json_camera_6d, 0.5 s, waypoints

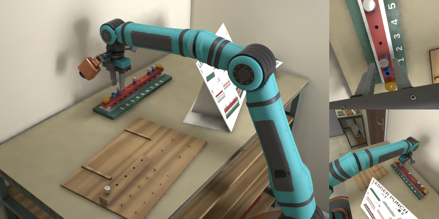R -188 -103 1563, 0 84 55, 82 32 -48, 32. Base. Camera 878, 0 -83 -55
{"arm": {"position": [-0.188, -0.103, 1.563], "rotation": [0.576, -0.450, 0.682, 0.817, 0.317, -0.482], "gripper": 0.032}, "base": [0.000, 0.000, 0.000]}

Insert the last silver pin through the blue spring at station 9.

{"arm": {"position": [-0.183, -0.076, 1.424], "rotation": [0.576, -0.450, 0.682, 0.817, 0.317, -0.481], "gripper": 0.032}, "base": [0.000, 0.000, 0.000]}
